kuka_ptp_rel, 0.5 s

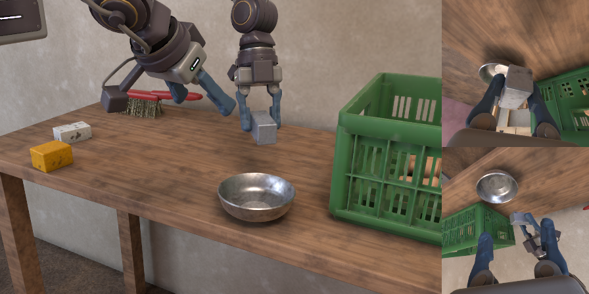R joints 123 -1 37 87 -5 -20 -58, 440 79 193, 13 63 -77, -98 20 0, 72. L joints 120 -9 -34 93 -53 -11 -40, 457 235 115, 23 -29 -93, 79 61 0, 31. Torso joints 393. Camera 741 -399 353, -46 80 -38, 87 49 -1

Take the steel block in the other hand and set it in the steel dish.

R: PTP_REL {A1 -4.82, A2 -2.10, A3 -0.24, A4 -5.77, A5 -2.31, A6 -1.78, A7 -2.43}
L: PTP_REL {A1 -2.11, A2 -1.48, A3 0.72, A4 -7.27, A5 -5.67, A6 -7.07, A7 -10.48}
L: GRIP(0.0)
